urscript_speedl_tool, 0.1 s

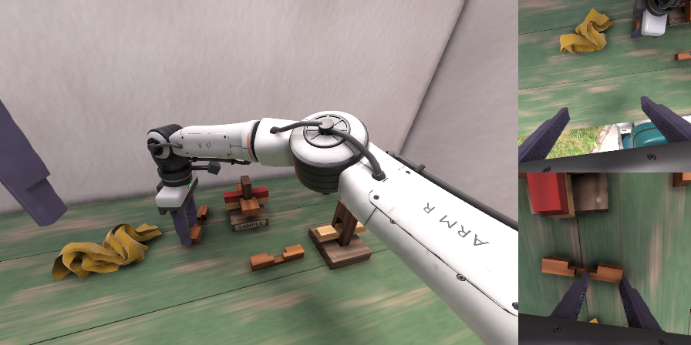R -192 377 337, -4 100 0, 4 0 -100, 53. L -280 119 116, 0 100 0, 97 0 25, 128. Base. Camera 401, 0 49 87, 100 0 0

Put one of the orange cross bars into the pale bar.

speedl(in_tool([-0.002, -0.002, -0.058, 0.00, 0.00, 0.00]), a=5) # right
rq_move(169) # right
speedl(in_tool([0.000, 0.000, 0.000, 0.00, 0.00, 0.00]), a=5) # left
rq_move(0) # left
set_base([0.000, 0.000, 0.00])
